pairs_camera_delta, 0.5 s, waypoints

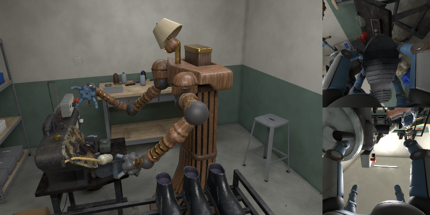R -568 -71 1864, 11 35 -93, 68 -70 -19, 195, tips 0 -108 180, 110 0 179, 0 110 179, -110 0 179. L -243 355 1557, -59 24 77, 65 71 27, 97, tips 0 75 178, 42 -8 179, 5 -42 179, -73 5 179. Base. Camera 1823, -4 -93 -36

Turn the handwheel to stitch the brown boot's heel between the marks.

R: position x=-45 y=+84 z=+21 rotation rx=+0.1 ry=-0.3 rz=-1.0 thumb thumb_x=+0 thumb_y=-2 thumb_z=-1 index index_x=+0 index_y=+0 index_z=+0 middle middle_x=+0 middle_y=+0 middle_z=+0 | L: position x=+1 y=+1 z=+0 rotation rx=-0.1 ry=-0.1 rz=-1.7 grip=-15 thumb thumb_x=+2 thumb_y=-32 thumb_z=-5 index index_x=-42 index_y=+29 index_z=-25 middle middle_x=-24 middle_y=+47 middle_z=-29 ring ring_x=+37 ring_y=-28 ring_z=-10 | base forward=+0 left=+0 turn_left=+0.0
